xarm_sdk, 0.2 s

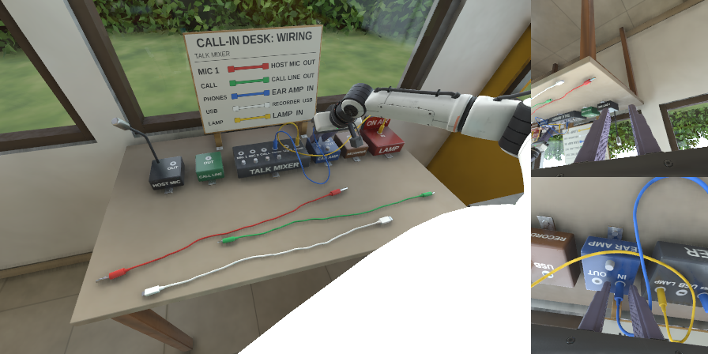R 569 -545 68, 53 -19 -82, 34 94 0, 32. L 418 358 195, 61 -55 -57, 67 74 0, 32. Base. Head -33 46. Camera 137 -44 532, 58 -38 -72, -54 -84 0
right.set_servo_cartesian([568.7, -544.6, 68.3, 179.9, 34.5, 159.8])
right.set_gripper_position(210)
left.set_servo_cartesian([418.4, 357.7, 194.6, 180.0, 55.0, 138.0])
left.set_gripper_position(215)
base.move(0.0, 0.0, 0.0)
head.move(-33.0, 46.1)

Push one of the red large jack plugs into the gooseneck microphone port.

right.set_servo_cartesian([562.6, -543.0, 77.3, 179.9, 34.5, 159.8])
left.set_servo_cartesian([418.4, 357.6, 194.4, 180.0, 55.0, 138.0])
base.move(0.0, -0.1, 0.0)
head.move(-32.9, 46.0)
